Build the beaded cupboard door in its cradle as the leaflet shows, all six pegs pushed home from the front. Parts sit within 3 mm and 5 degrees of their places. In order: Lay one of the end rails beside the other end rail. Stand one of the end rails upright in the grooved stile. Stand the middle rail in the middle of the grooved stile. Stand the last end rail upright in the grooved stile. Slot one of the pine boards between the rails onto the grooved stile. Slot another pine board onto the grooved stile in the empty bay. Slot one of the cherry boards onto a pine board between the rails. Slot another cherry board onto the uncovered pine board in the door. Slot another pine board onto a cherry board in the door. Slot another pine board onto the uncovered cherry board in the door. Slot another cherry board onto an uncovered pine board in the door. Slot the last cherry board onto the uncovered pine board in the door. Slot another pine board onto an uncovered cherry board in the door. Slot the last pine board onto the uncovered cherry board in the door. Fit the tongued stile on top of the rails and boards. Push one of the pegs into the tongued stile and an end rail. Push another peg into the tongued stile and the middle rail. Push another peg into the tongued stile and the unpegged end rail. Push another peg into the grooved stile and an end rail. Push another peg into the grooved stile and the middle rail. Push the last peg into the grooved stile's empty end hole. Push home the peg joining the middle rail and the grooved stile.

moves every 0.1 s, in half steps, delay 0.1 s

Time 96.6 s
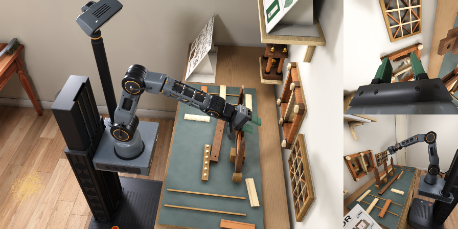C545 R582747469585550483450587504046e461704498

R524536399500500538500
R517558407503500540500
R510578416505498544500
R500598434505496548500
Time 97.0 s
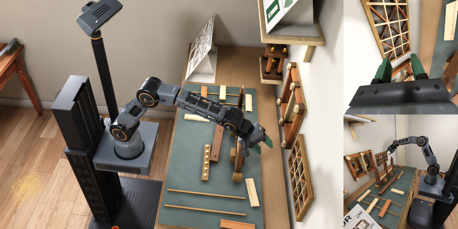C545 R587757447566573484426567505046e478716487

R493612451506494552500
R487620473509492553500
R485624491510488555500
R484620509510488550500
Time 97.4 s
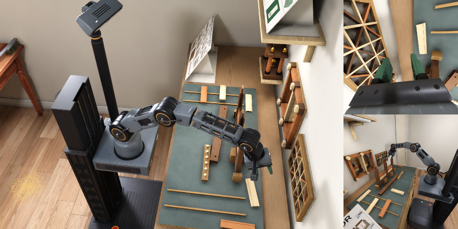C545 R585782438532594492406533503046e494736478

R486616522508488542500
R490606527506490532500
R493592523504494522500
R497562512
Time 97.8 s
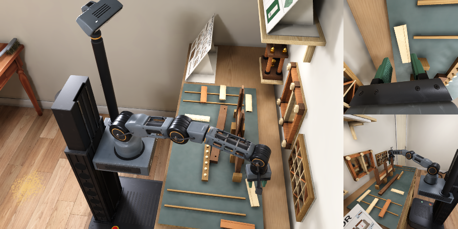C545 R582807442504600499400504496046e503756477

R498536505502498504500
R499514503
hold
hold
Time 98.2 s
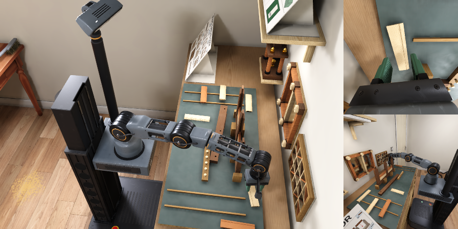C545 R582814443500600500400500495046e504759477

hold
R500508500
R500518500
R500528500
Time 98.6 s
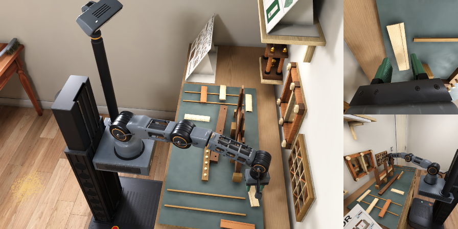C545 R582815444500600500400500495046e504759477

R500536500499502498500
R501536502
R501530502
R500520500
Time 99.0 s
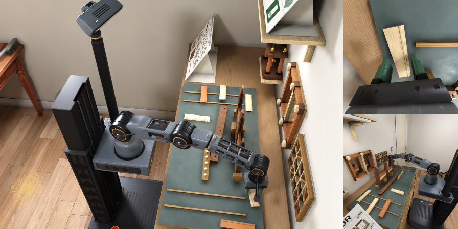C545 R582823444501600500400501496046e504760477

R500512500500500500481
hold
R500502500
hold
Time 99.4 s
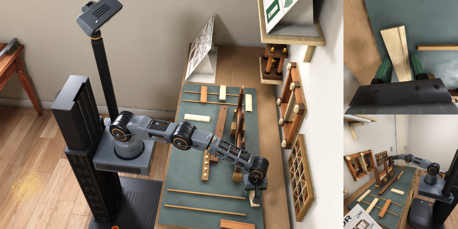C545 R582825444501600500400501496046e504761477

hold
hold
hold
hold
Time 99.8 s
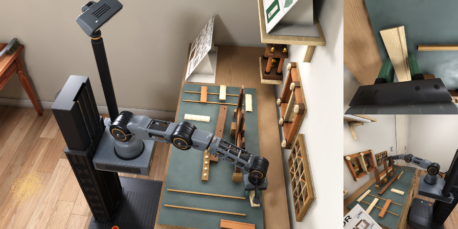C545 R582825444501600500400501496035e504761477

R500498500
R500492500
R500480500
R500464500
R502448499
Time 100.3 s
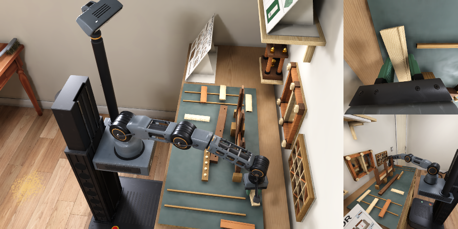C545 R582821444501600500400501496035e504759477

R500432496499500498500
R499422489498502496500
R502414475496508486500
R504412461491512476500
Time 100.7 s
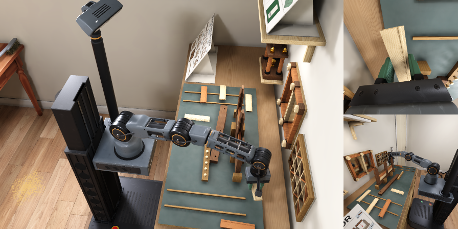C545 R582804441506600498400506498035e502752476

R505410454486514465500
R506410455483516459500
R506406464483518453500
R504402474482516451500
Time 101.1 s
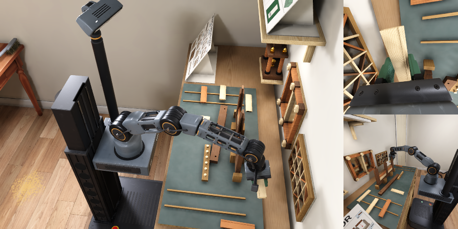C545 R583784431535592484407536508035e491732478

R499400494482512451500
R495404513484508450500
R491414537485506454500
R487426554488502455500
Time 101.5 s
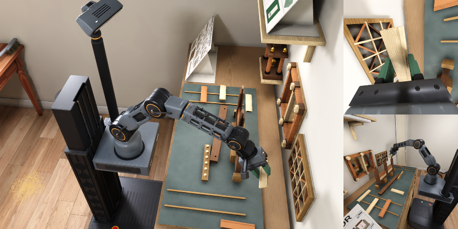C545 R582763434564571470428569507035e475714486

R486440570489498457500
R481452579492496458500
R479464589494494459500
R479474593497492460500
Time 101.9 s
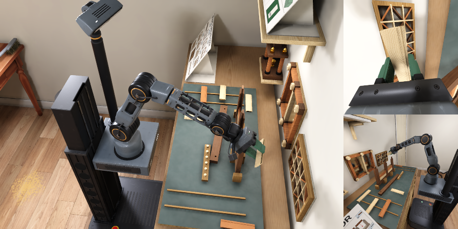C545 R578751451584544468454589500035e460704496

R481482597500490461500
R480488600500488461500
R478496600500486461500
R480502600503484463500
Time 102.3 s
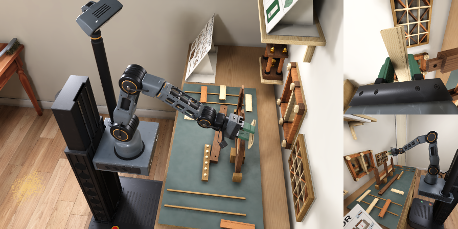C545 R573748473596516476483598497035e452701502

R484516591504484470500
R489528578503486477500
R499530551503490488500
R505524526503494497500
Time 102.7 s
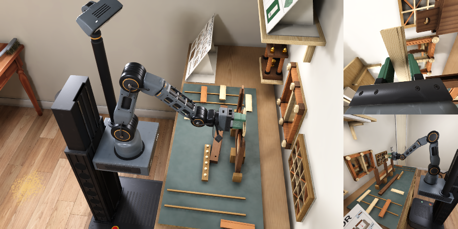C545 R570753490599499486500600499035e454702504

R506514508
R503504501
hold
hold
R500504500499500498500
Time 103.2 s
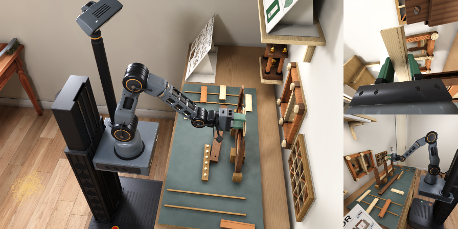C545 R571755491599499487500600499035e456702504

R500508500
R500518500
R500524500
R500528500
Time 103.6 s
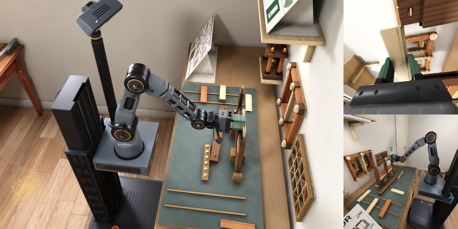C545 R571758491599499487501600499035e458703504

R500528500
R500522500
R500518500
R498516501
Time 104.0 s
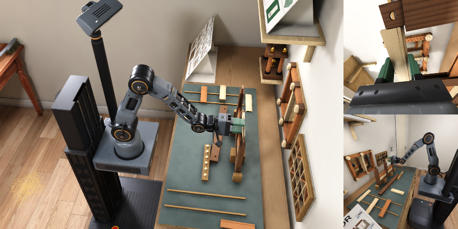C545 R571763491599499487501600499035e462704504

R500512500
R500508500
R500506500
hold
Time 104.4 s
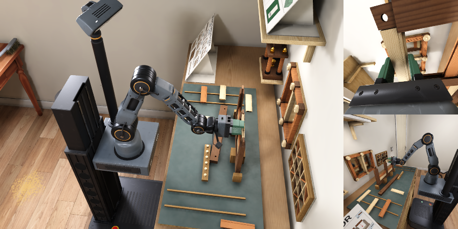C545 R571765491599499487501600499035e463705504

hold
hold
R500510500
R500526500
R502546499
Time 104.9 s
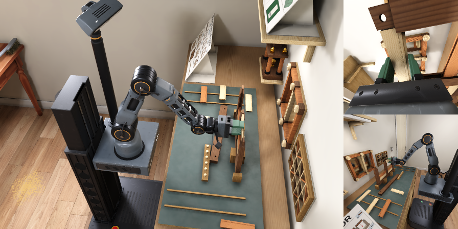C545 R571767491599499487501600499035e465706503

R502560499
R500562500
R500554500
R500536500
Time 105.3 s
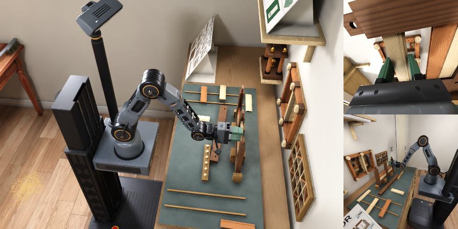C545 R571780491599499487501600499035e475711502

R500520500502500499510
R500508500502500499504
R500502500500500500500
R494500501
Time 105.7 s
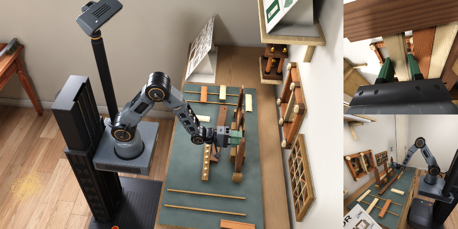C545 R571784491599498487502600500035e478712502

R486500502
R467506511498498505500
R450504521497496512500
R435510541490490527500
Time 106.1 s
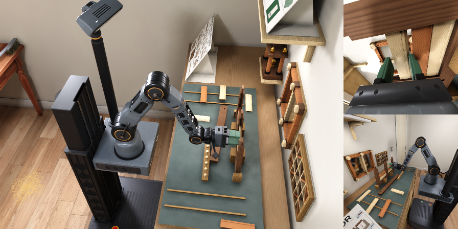C545 R566784493599501488499600499039e473710503

R432516558484484538500
R439520568480480542500
R447522575476474544507
R453522581474470545500
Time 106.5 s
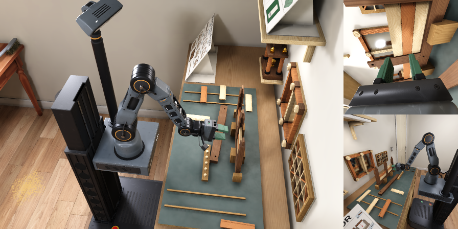C545 R554787504597523497476596487039e460704506

R454522583474466545500
R454524583474464543500
R457524584473462541500
R460524585472458544500
